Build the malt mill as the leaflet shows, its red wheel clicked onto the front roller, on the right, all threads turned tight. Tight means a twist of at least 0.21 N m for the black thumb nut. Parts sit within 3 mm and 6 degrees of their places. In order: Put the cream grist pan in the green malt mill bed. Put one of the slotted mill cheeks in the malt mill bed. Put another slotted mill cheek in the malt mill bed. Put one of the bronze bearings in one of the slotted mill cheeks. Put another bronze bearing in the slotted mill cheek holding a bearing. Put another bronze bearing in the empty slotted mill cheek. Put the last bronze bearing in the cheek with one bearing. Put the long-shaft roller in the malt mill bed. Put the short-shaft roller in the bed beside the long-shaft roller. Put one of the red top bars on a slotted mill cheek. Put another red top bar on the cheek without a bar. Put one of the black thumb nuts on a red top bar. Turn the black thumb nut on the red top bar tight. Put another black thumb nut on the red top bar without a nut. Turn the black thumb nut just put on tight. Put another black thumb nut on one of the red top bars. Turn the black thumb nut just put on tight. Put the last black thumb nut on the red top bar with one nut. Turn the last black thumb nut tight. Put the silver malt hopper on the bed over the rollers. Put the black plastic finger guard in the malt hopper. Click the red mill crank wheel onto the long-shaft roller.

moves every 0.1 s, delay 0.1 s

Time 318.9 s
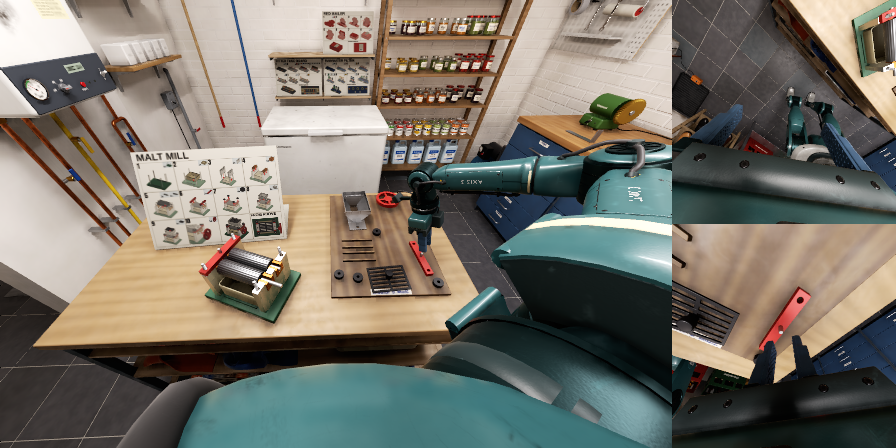C542 R567622363521596484560500580024e603540323 L408548257500600500586500552110e376518193 E468543

R500500500
hold
hold
hold
R499505499501500500500
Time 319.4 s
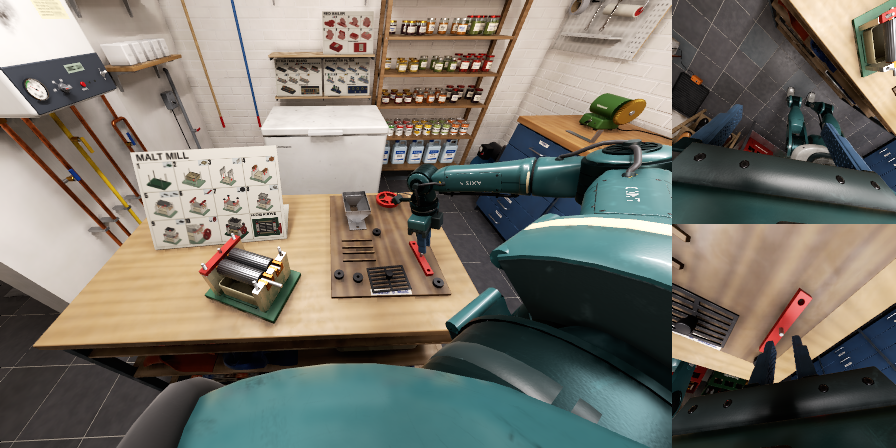C542 R567623363521596484560500580024e603540323 L408548257500600500586500552110e376518193 E468543

R499511498502499501500
R499514498
R500513499
R500511500
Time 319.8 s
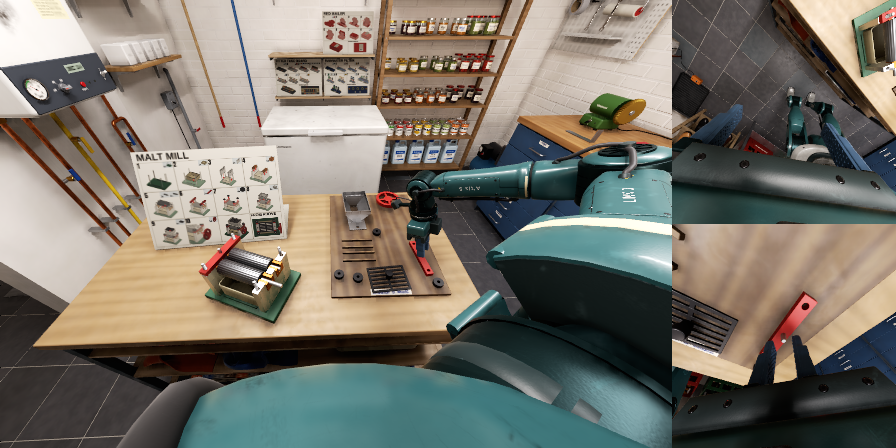C542 R566627363520597486559499581024e603541323 L408548257500600500586500552110e376518193 E468543

R500509501
R500505500
R499502500
hold
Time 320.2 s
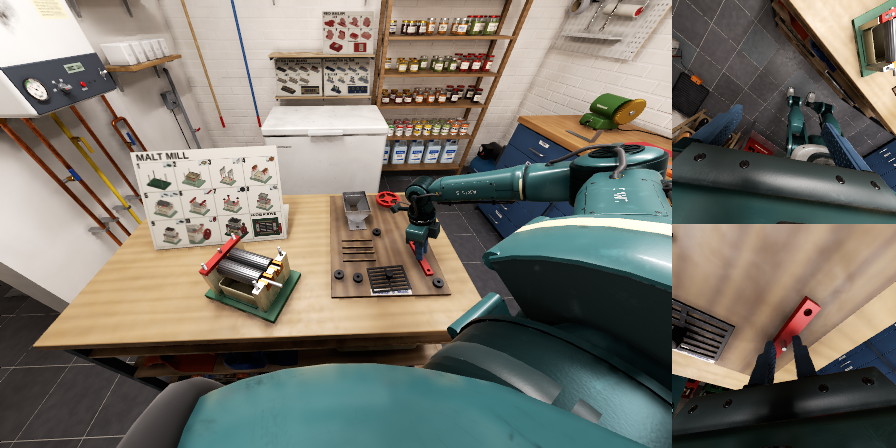C542 R566630363520597486559499581024e602542324 L408548257500600500586500552110e376518193 E468543

R500500500500500500476
hold
hold
hold
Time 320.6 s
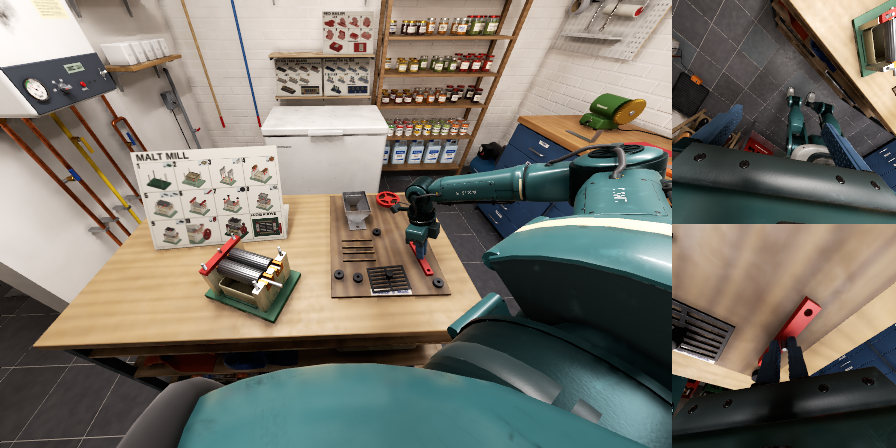C542 R566630363520597486559499581008e602542324 L408548257500600500586500552110e376518193 E468543

hold
hold
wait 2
R500493500
R499485500
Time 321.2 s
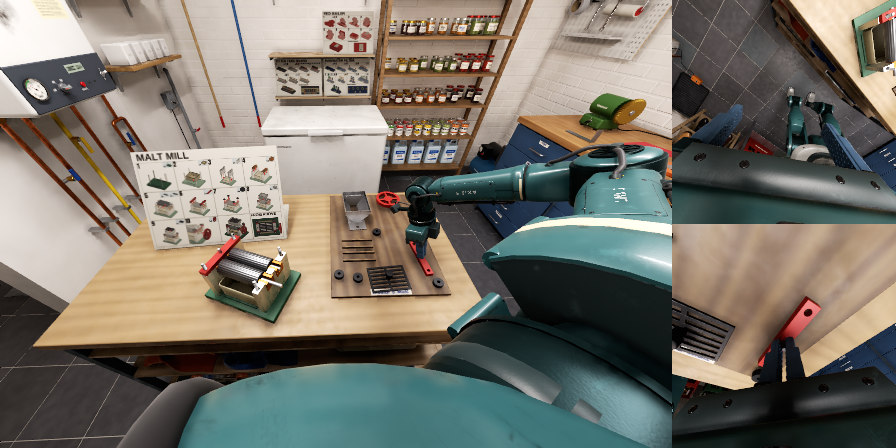C542 R566630363520597486559499581007e602542324 L408548257500600500586500552110e376518193 E468543

R495476499500501500500
R489470497500503500500
R476466494500504500500e498492503
R464465490500505500500e492492509
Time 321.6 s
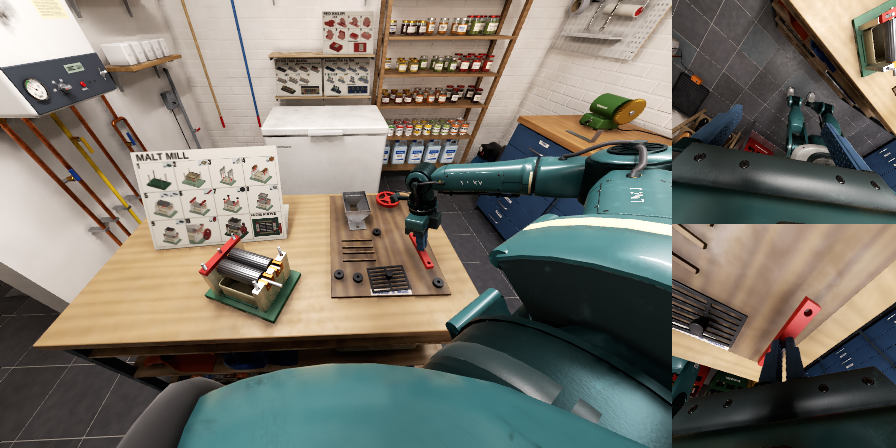C542 R563619362520597486561499579007e604540322 L408548257500600500586500552110e376518193 E468543

R453469488500506500500e485493515
R448475486500507500500e477494519
R445480485500508500500e471493522
R444483484500508501500e468494523
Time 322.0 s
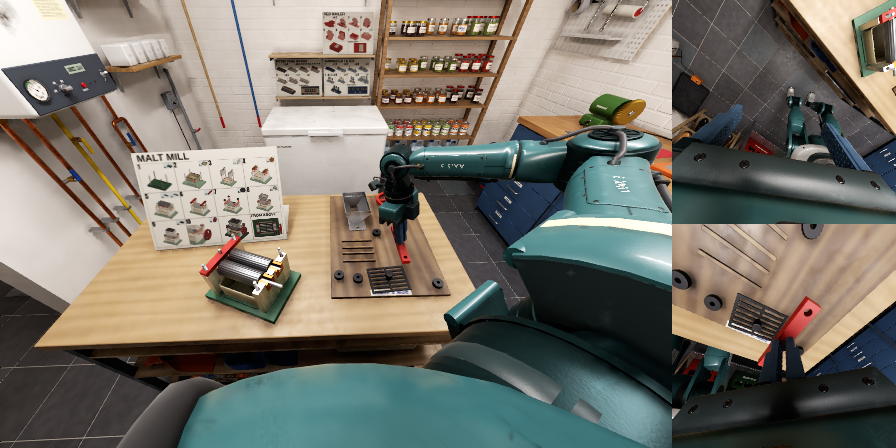C542 R542607357518597484568499573007e597537328 L408549257500600500586500552110e376519193 E468543

R443485484500509501500e465493522
R443487484500509501500
R442489485500509500500
R442489484500509500500
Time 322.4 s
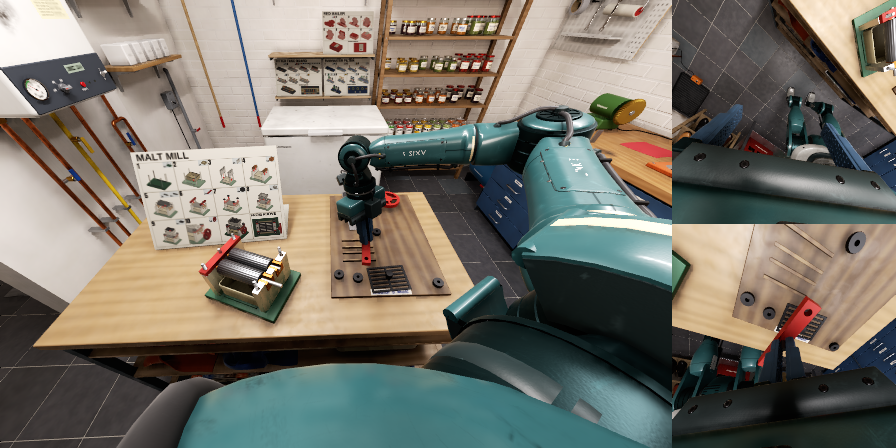C542 R518600350515597482577499564007e582534338 L408548257500600500586500552110e376518193 E468543

R442489484500509501500
R442489484500509501500e452493511
R442490484499508501500e450493508
R443491484500508501500
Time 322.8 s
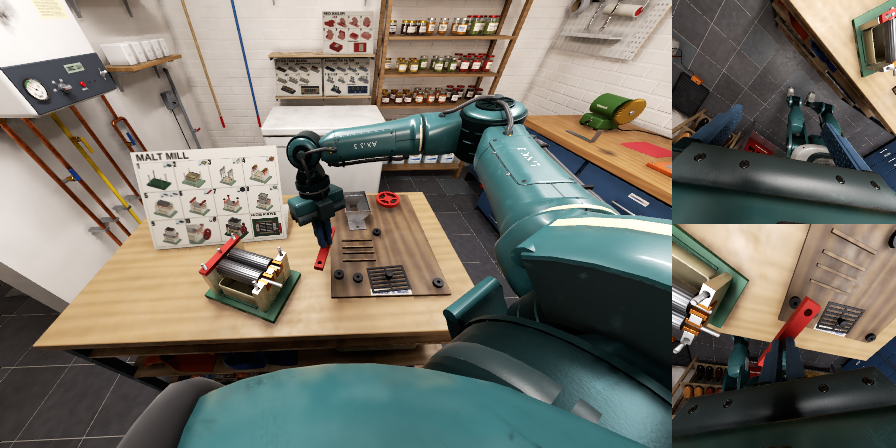C542 R493596343513597480585500553007e562532345 L408548257500600500586500552110e376518193 E468543

R444493484500507500500
R448495486500506500500
R456498488500504501500
R467502491500503501500
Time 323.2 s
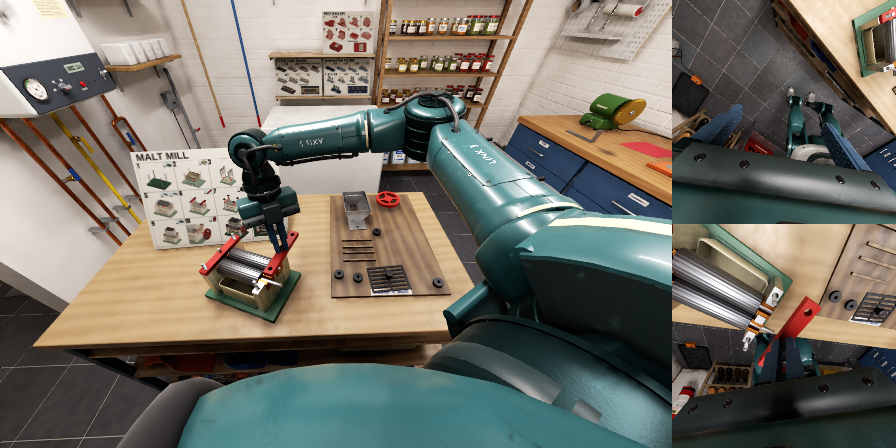C542 R469593337511597478590500544007e540531345 L408548257500600500586500552110e376518193 E468543

R481506495
R492508498
R498506500
hold
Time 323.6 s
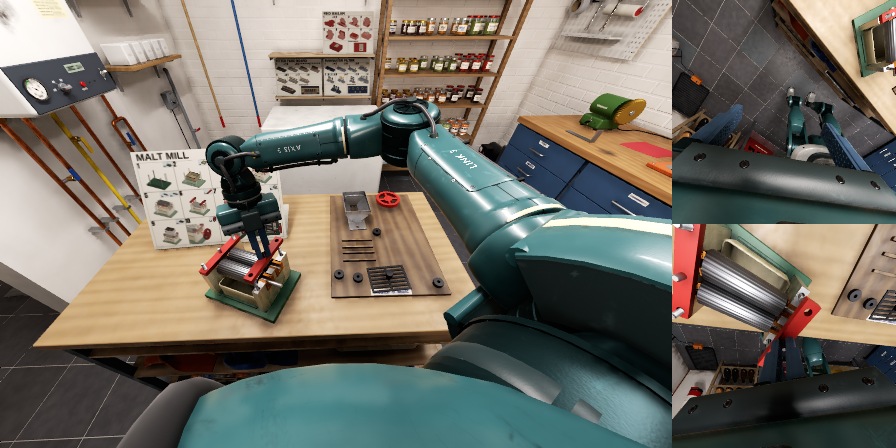C542 R462595335510597478591500542007e531532344 L408548257500600500586500552110e376518193 E468543

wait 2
R501500500
R501502500
R501504500
R501505500
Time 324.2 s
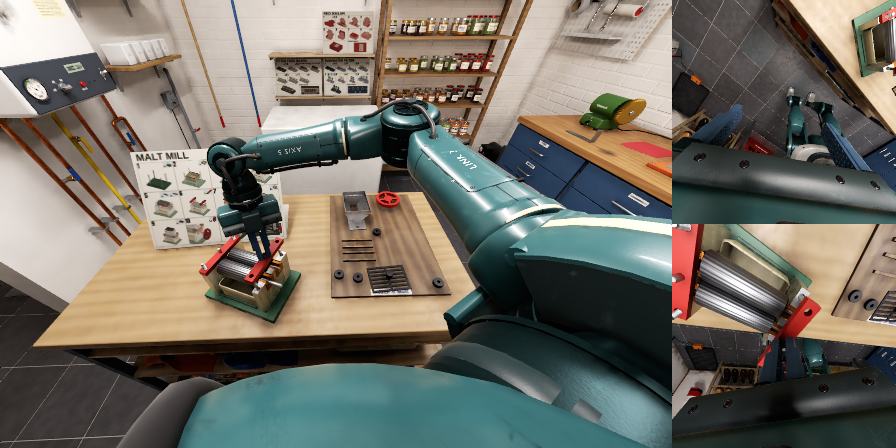C542 R462596335510597478591500542007e531533344 L408548257500600500586500552110e376518193 E468543

R501505500
R500505500
R500506500
R500506500
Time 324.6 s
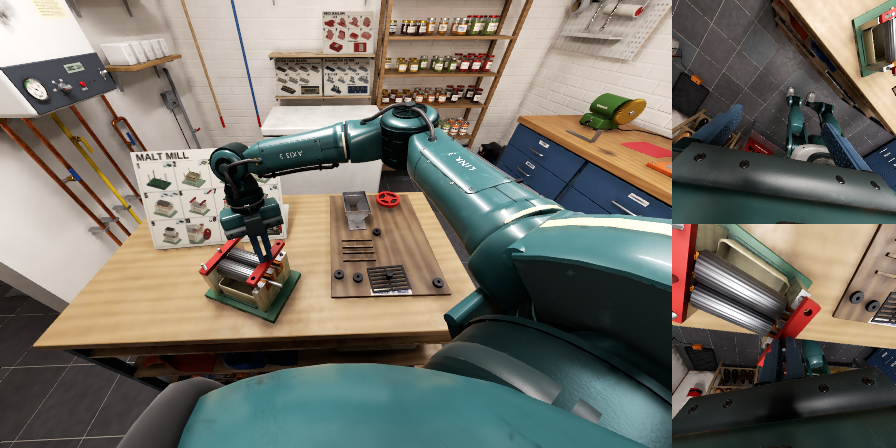C542 R462598335510597478591501542007e531534344 L408548257500600500586500552110e376518193 E468543

R500505500
R500504500
R500505500
R500505500
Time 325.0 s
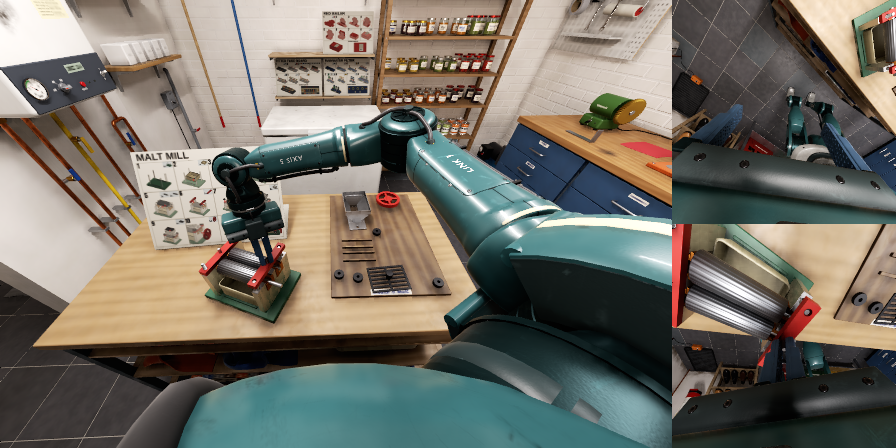C542 R462601335510597478591500542007e531535344 L408548257500600500586500552110e376518193 E468543

R500505500
R500505500
R500505500
R500506500
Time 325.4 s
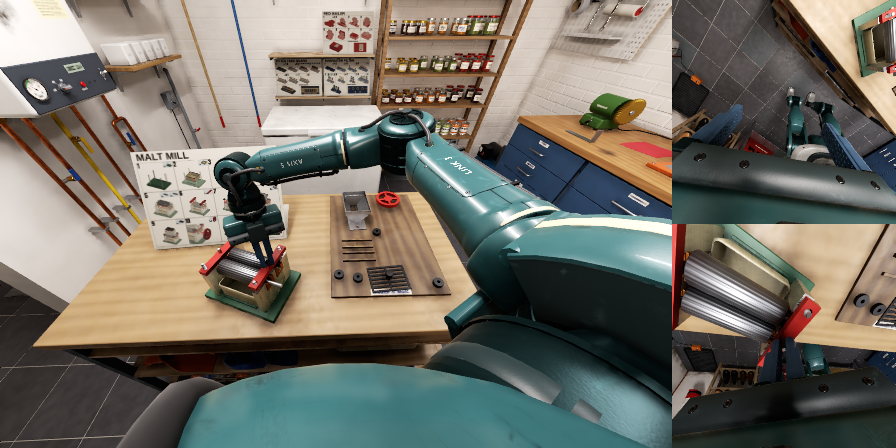C542 R462603335510597478591500542007e530536344 L408548257500600500586500552110e376518193 E468543

R500509500
R500500500
hold
hold
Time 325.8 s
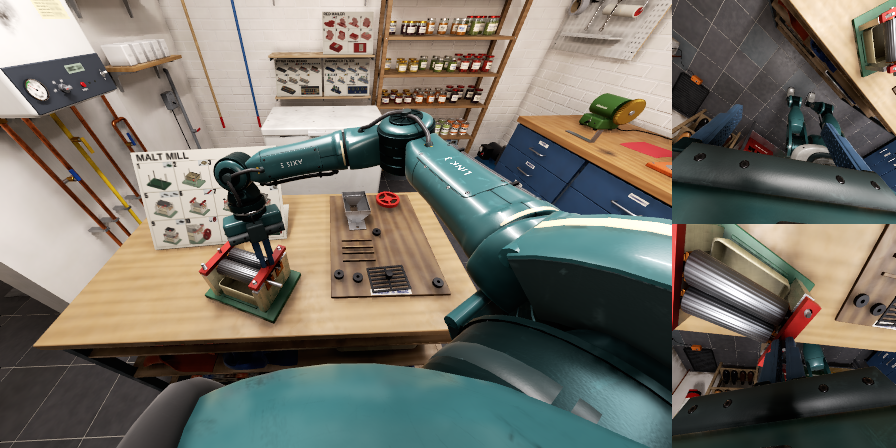C542 R462602335510597478591500542007e530536344 L408548257500600500586500552110e376518193 E468543

R500500500
hold
hold
R500500499500499500500
R499501499500499501500
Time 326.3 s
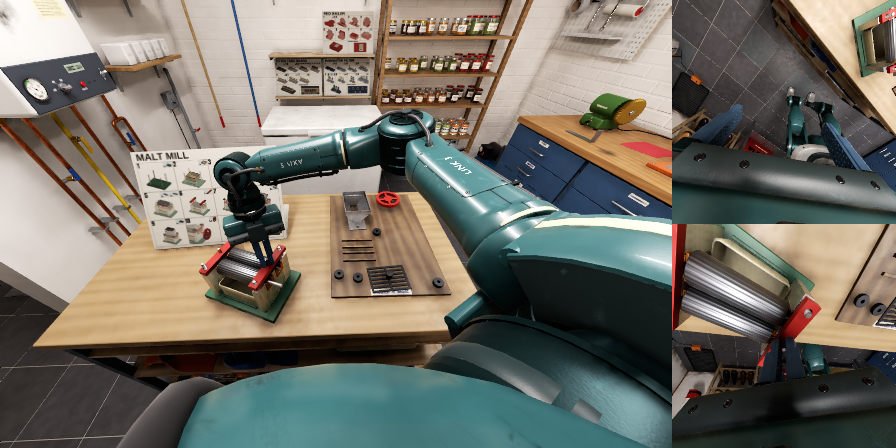C542 R462603335510597478591500542007e530536344 L408548257500600500586500552110e376518193 E468543

hold
hold
R500500501
hold
hold
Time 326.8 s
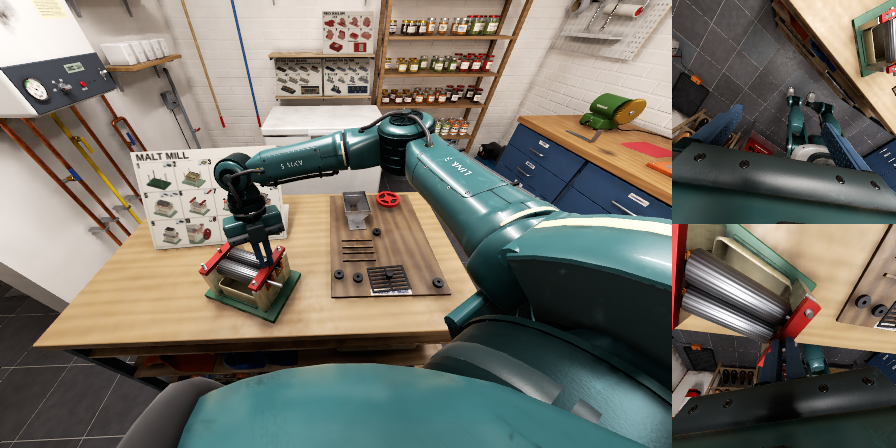C542 R462603335509597478590501543007e530536344 L408548257500600500586500552110e376518193 E468543

R501500500
hold
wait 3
R499500500
R499502500
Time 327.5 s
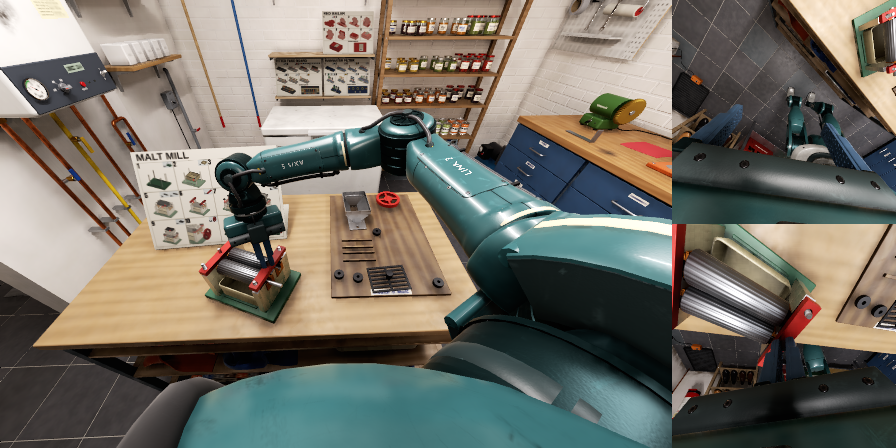C542 R462603335509597478590501543007e531537344 L408548257500600500586500552110e376518193 E468543

R500504500
R500505500
R500504500
R500504500
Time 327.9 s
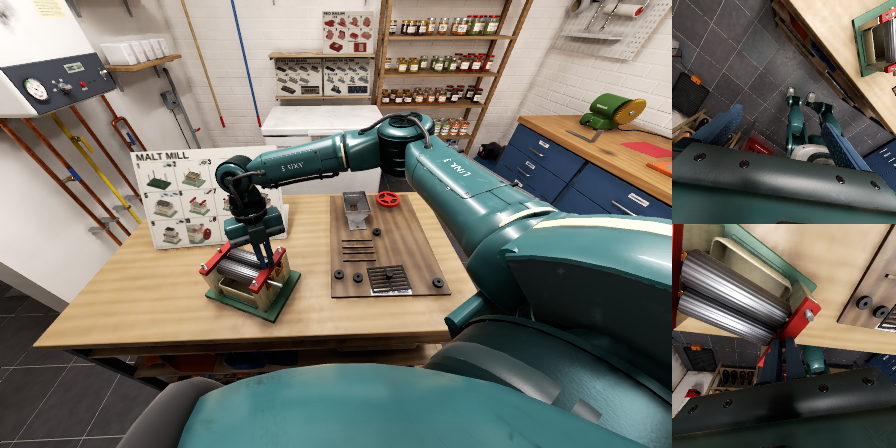C542 R462604335509597478590501543007e530537344 L408548257500600500586500552110e376518193 E468543

R500503500
hold
hold
R500501500500500500511
hold
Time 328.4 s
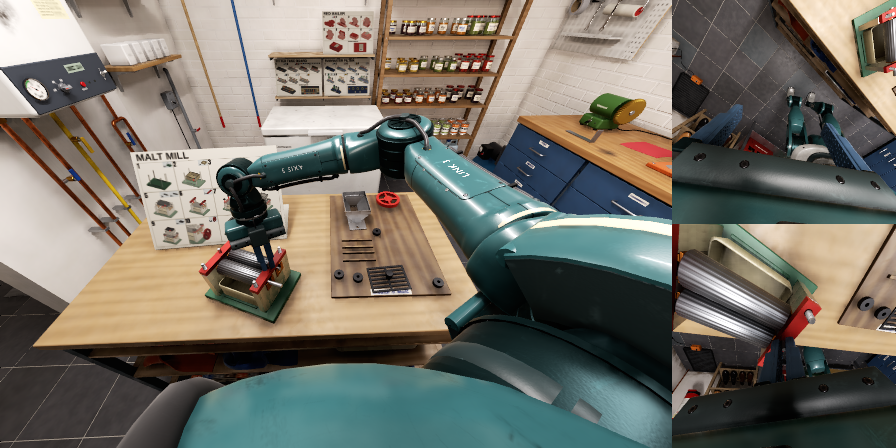C542 R462606335509597478590501543007e530538344 L408548257500600500586500552110e376518193 E468543

hold
hold
hold
hold
R501494500
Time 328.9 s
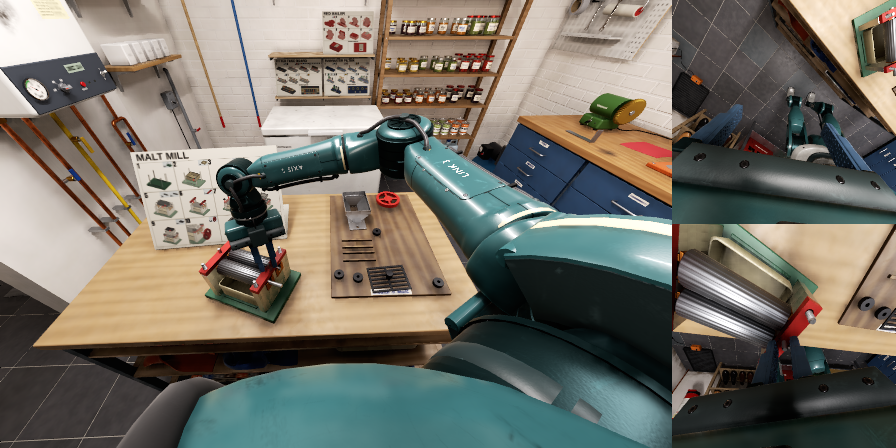C542 R462606335509597478590501543018e530538344 L408548257500600500586500552110e376518193 E468543

R502487500
R507481501500499500500
R516480501500497499526
R531486502499495498500
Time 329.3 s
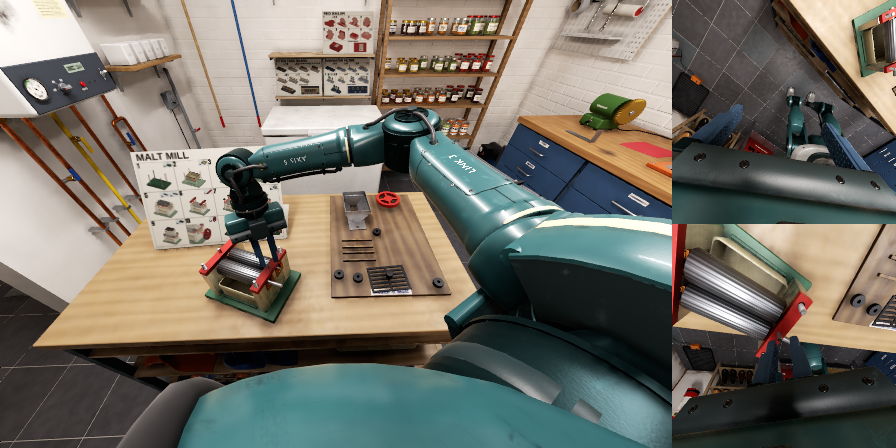C542 R464600335510597478590501544018e532535345 L408548257500600500586500552110e376518193 E468543

R546494503499493497500
R556502504498491496500
R560506504498490495500
R561510504497489495500
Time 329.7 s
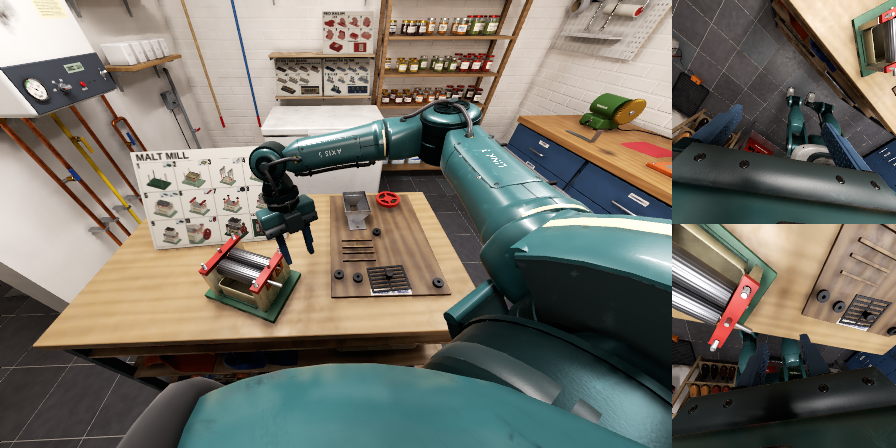C542 R485598336517596478584498554044e547533346 L408548257500600500586500552110e376518193 E468543

R561512504496487494500
R561513503496487494500e539503493
R561513503496487494500e540501490
R561513503495486494500e537503489
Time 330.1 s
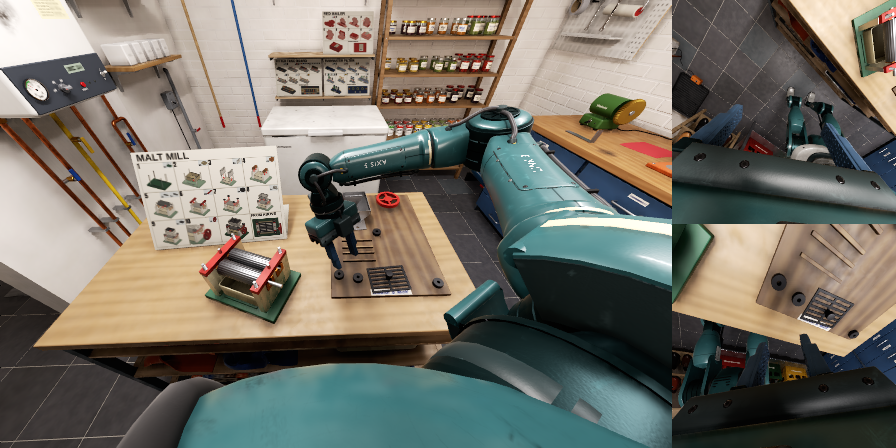C542 R511604337528593478572495569044e566535344 L408549257500600500586500552110e376518193 E468543

R560513504494486494500
R560513504495487494500
R560515503495488494500
R559514504494489494500
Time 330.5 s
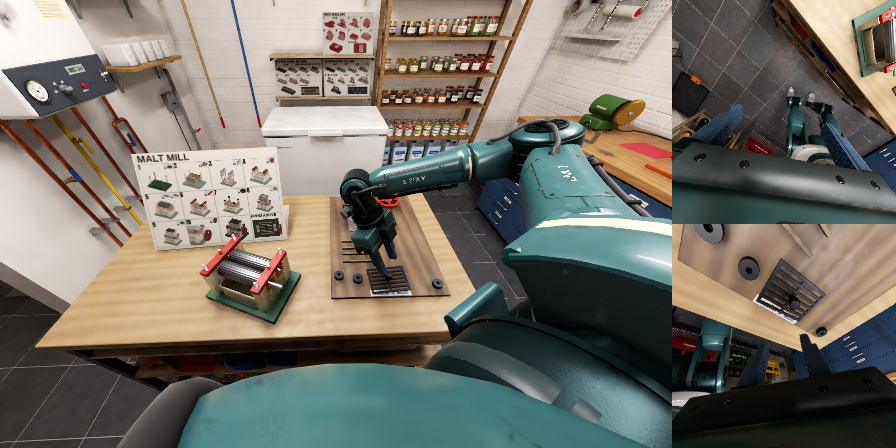C542 R537611339540589478557495582044e583538338 L408550257500600500586500552110e376519193 E468543

R559515503494490495500
R556516503495491495500
R551517503496492496500
R540519503497494497500
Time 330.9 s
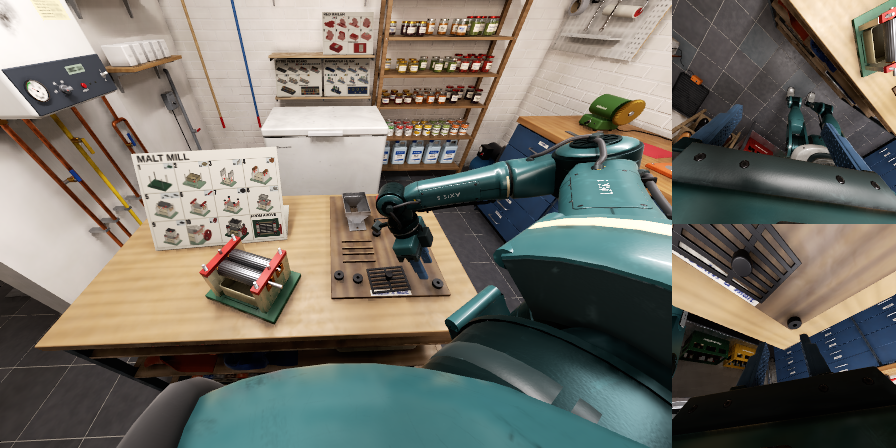C542 R562618340550584477544499590044e596540329 L408549257500600500586500552110e376519193 E468543

R527519502
R513516501500499499500
R504512500
R500507500
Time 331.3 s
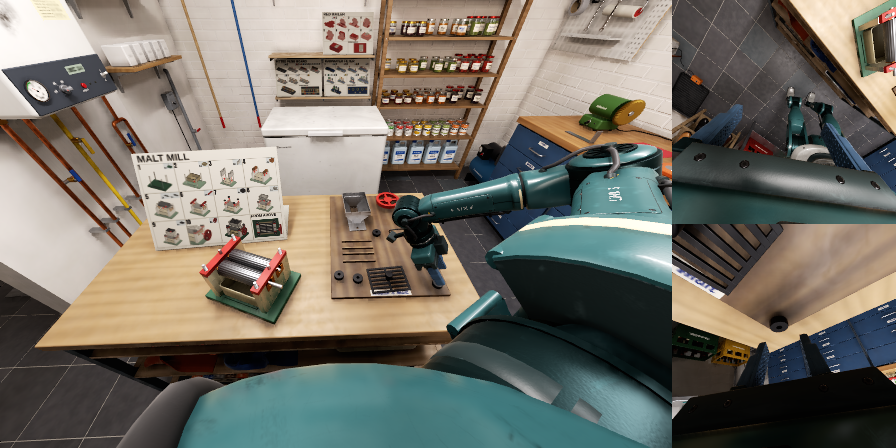C542 R572625341553582477540500592044e601542325 L408549257500600500586500552110e376519193 E468543

hold
hold
hold
hold
R499505498
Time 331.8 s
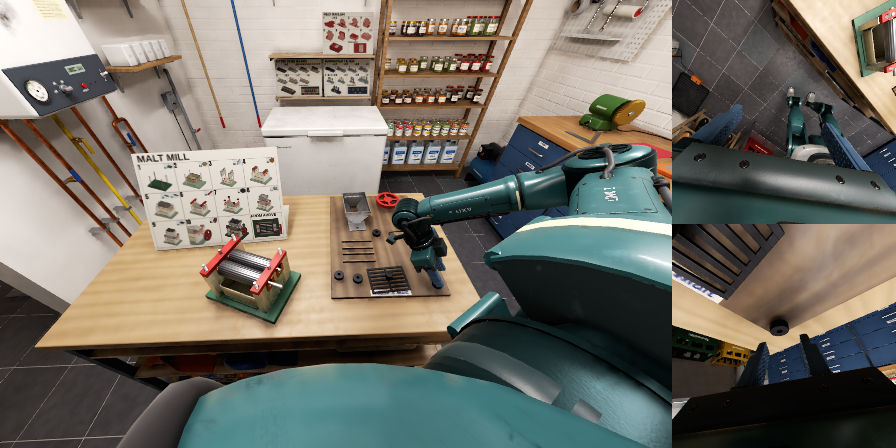C542 R572626341553582477540499592044e600542325 L408549257500600500586500552110e376519193 E468543

R499510497500500501500
R500513498
R501513499
R500512499
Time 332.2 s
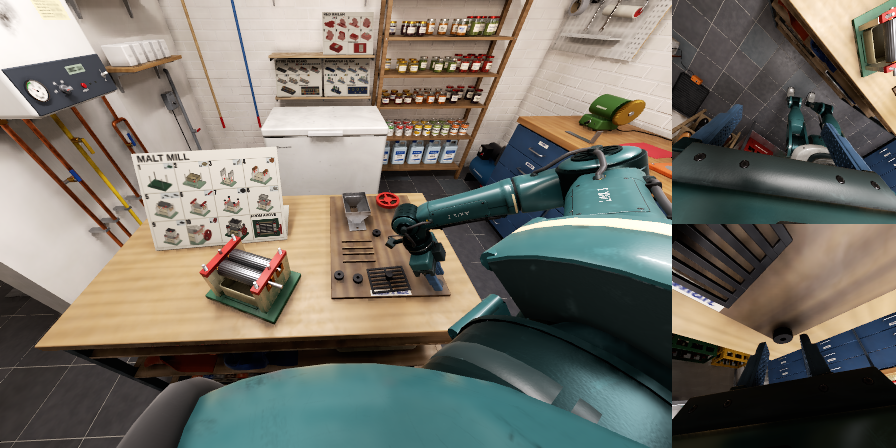C542 R572631340552582477540500592044e600543326 L408549257500600500586500552110e376519193 E468543

R500509500
R500505500
hold
hold
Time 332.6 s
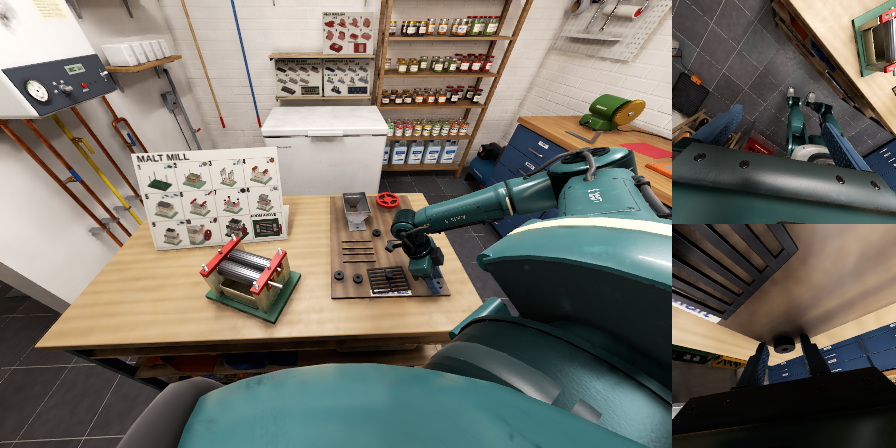C542 R572634340552582477540500592044e598544327 L408549257500600500586500552110e376519193 E468543

R500500500500500500460
R500500500500500500460
R500500500500500500460
hold
hold
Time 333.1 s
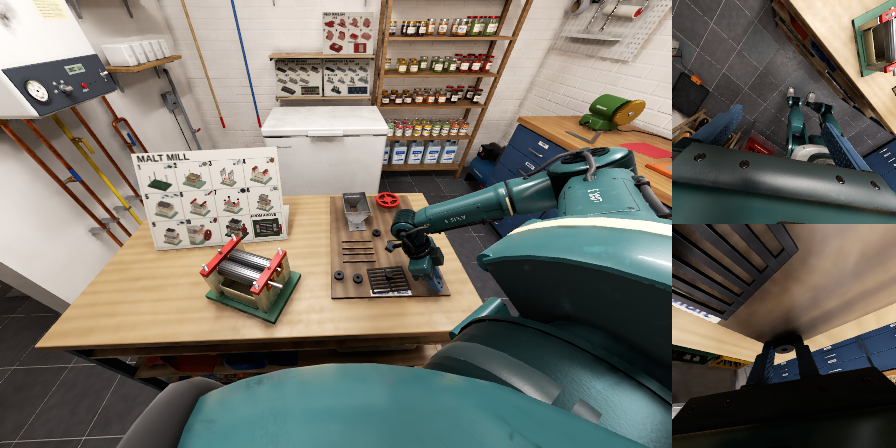C542 R572634340552582477540500592028e598544327 L408549257500600500586500552110e376519193 E468543

hold
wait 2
R500492500
R498484501
R493475501499497502500
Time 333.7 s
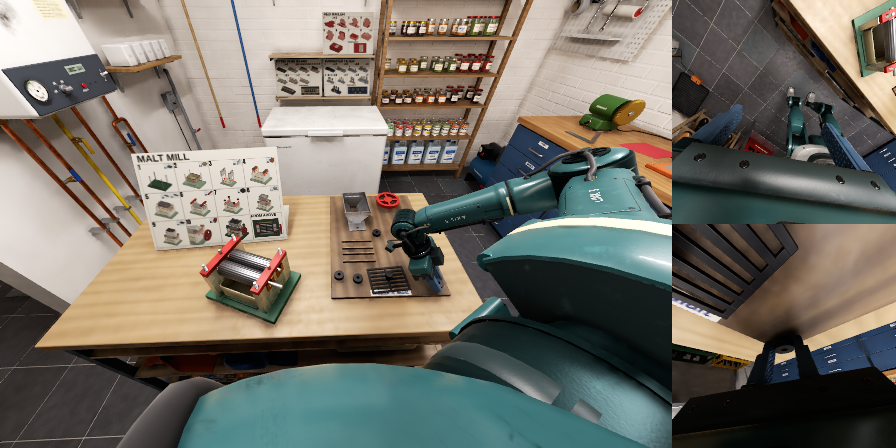C542 R572633340552582477540500592027e599544326 L408549257500600500586500552110e376519193 E468543

R486469502499493504500
R472466504499487506500
R458467506498483508500
R447472508498479509500
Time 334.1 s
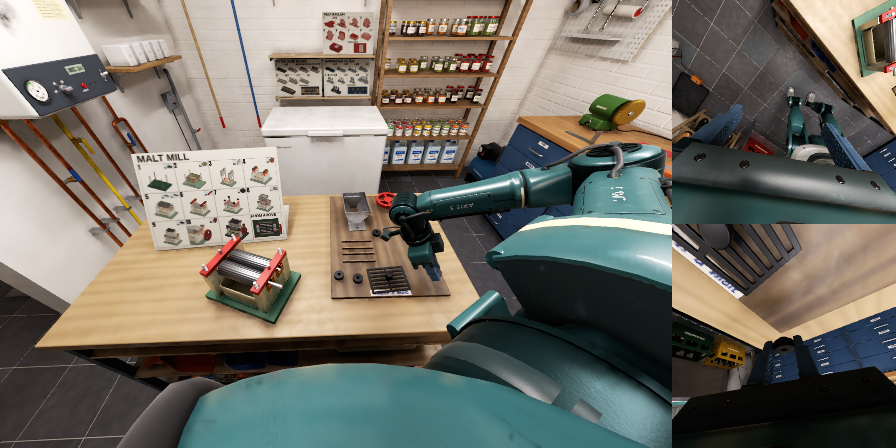C542 R565620341549585482530502595027e601541325 L408549257500600500586500552110e376519193 E468543

R441478509498476509500e470492524
R439483508498474509500e465491526
R439486508499472509500e463493523
R440489508500471509500e464494519
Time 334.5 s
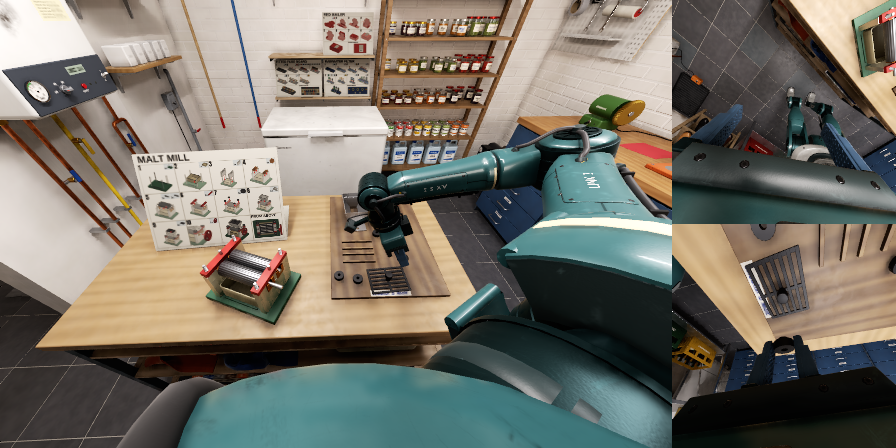C542 R541610344541591496495507600027e589538334 L408550257500600500586500552110e376519193 E468543

R441491509501471508500
R443492508502471506500
R443492508503470505500
R444492508504470504500
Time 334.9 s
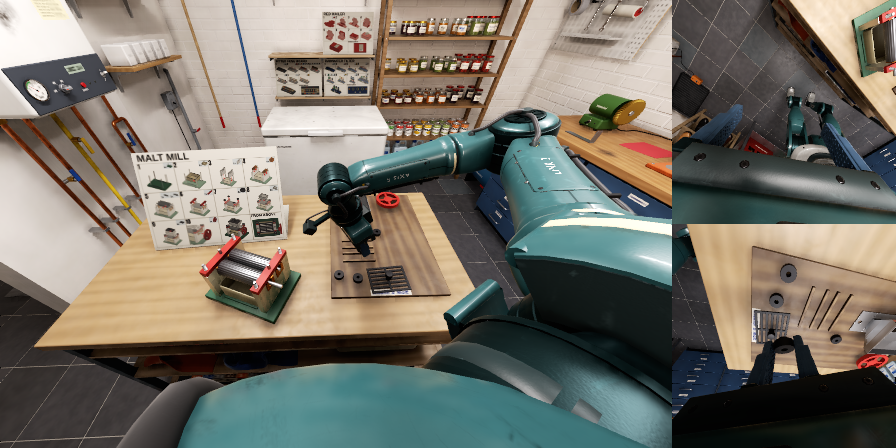C542 R516605348529595513452503588027e572535342 L408549257500600500586500552110e376519193 E468543

R444491508505470503500
R444491508506470502500
R442490508507470501500
R440490508507471500500e456490500
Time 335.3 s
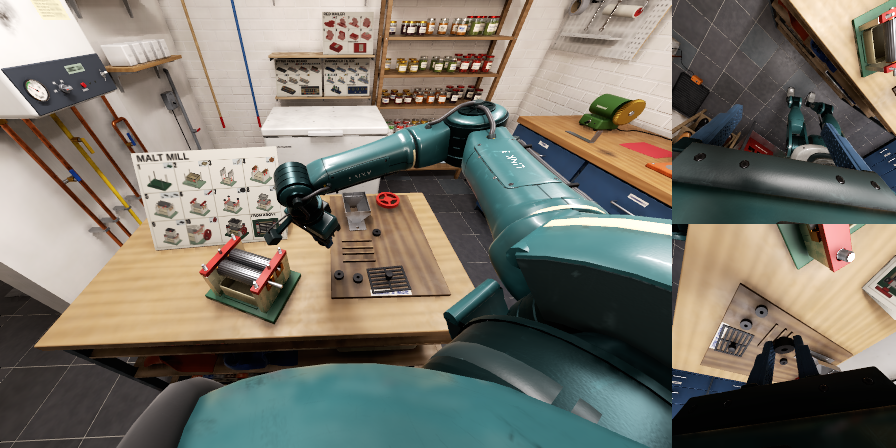C542 R491601351516594531418495558027e555533346 L408549257500600500586500552110e376519193 E468543

R439490508508471499500
R438490508509473498500
R437491508510475497500
R438492508509477497500
